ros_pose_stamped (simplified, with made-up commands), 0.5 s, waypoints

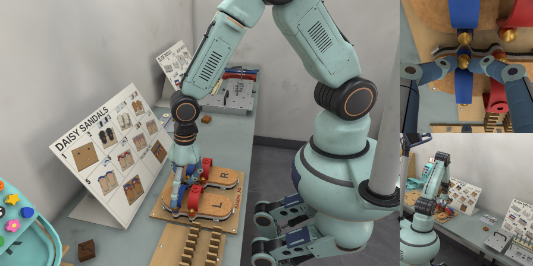R 384 204 54, 1 8 -100, -87 49 3, 80, tips 0 -21 146, 12 4 144, -96 56 128. Base. Camera 201 724 587, 21 -81 -54, -97 -24 -1
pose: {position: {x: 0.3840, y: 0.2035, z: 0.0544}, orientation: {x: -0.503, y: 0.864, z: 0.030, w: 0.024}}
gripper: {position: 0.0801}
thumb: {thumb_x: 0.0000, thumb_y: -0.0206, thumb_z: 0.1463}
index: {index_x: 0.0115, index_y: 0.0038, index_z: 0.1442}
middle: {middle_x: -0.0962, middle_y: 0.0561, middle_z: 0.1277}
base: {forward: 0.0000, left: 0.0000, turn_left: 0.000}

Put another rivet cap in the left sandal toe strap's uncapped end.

pose: {position: {x: 0.3840, y: 0.2035, z: 0.0504}, orientation: {x: -0.503, y: 0.864, z: 0.029, w: 0.024}}
gripper: {position: 0.0838}
thumb: {thumb_x: 0.0000, thumb_y: -0.0276, thumb_z: 0.1463}
index: {index_x: 0.0195, index_y: 0.0088, index_z: 0.1432}
middle: {middle_x: -0.0974, middle_y: 0.0569, middle_z: 0.1263}
base: {forward: -0.0002, left: 0.0004, turn_left: 0.000}
